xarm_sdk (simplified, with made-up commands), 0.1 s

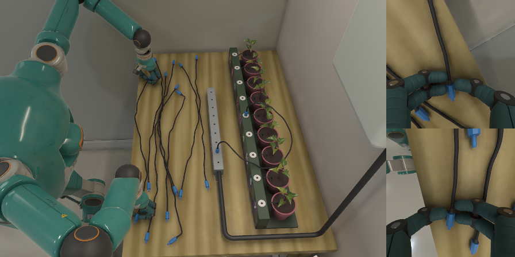R 349 -196 -1, -3 -3 -100, 100 -8 -2, 10, tips 0 -14 129, 12 14 130, -12 13 130. L 378 439 -1, 0 5 -100, -81 59 3, 9, tips 0 14 129, 12 -13 129, -12 -13 130. Base. Camera 504 -645 1009, 4 62 -78, 100 -7 -1
right.set_servo_cartesian([348.8, -195.8, -1.2, -178.7, 2.0, 85.2])
right.set_gripper_position(70)
right.move_thumb(0.0, -14.1, 129.3)
right.move_index(11.5, 13.6, 129.6)
right.move_middle(-11.5, 13.2, 130.3)
left.set_servo_cartesian([377.8, 439.4, -1.2, 178.4, 2.5, -126.1])
left.set_gripper_position(64)
left.move_thumb(0.0, 13.8, 129.3)
left.move_index(11.5, -13.1, 129.4)
left.move_middle(-11.5, -12.6, 130.3)
base.move(0.0, 0.0, 0.0)

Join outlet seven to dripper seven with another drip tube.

right.set_servo_cartesian([347.4, -196.1, -4.4, -178.3, 2.2, 85.3])
right.set_gripper_position(38)
right.move_thumb(0.0, -13.1, 129.3)
right.move_index(11.5, 12.1, 130.5)
right.move_middle(-11.5, 11.2, 130.7)
left.set_servo_cartesian([376.6, 440.5, -3.4, 178.0, 2.5, -126.1])
left.set_gripper_position(31)
left.move_thumb(0.0, 11.4, 129.4)
left.move_index(11.5, -9.9, 130.4)
left.move_middle(-11.5, -9.5, 130.3)
base.move(0.1, -0.1, 0.0)
